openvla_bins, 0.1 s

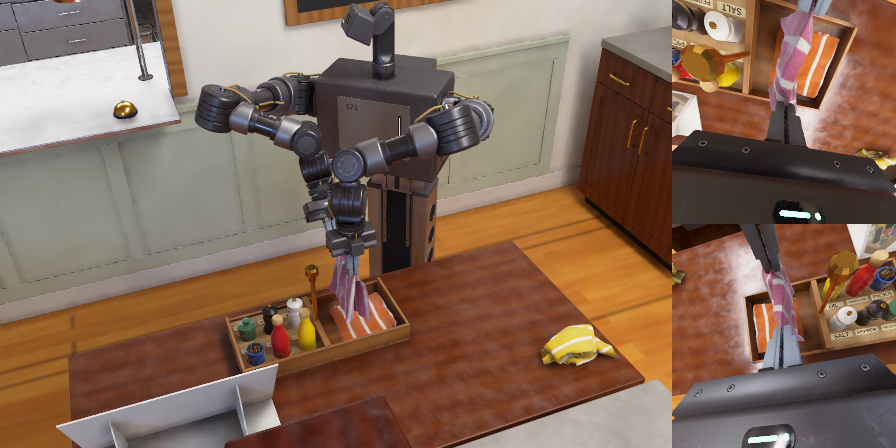R 1 53 1768, 26 96 -8, -94 23 -25, 2. L 40 114 1679, 5 82 58, 94 -23 25, 3. Base. Camera 1272, -4 -82 -57

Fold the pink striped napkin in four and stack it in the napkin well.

128 128 128 128 128 128 10 128 128 128 128 128 128 9 129 128 124
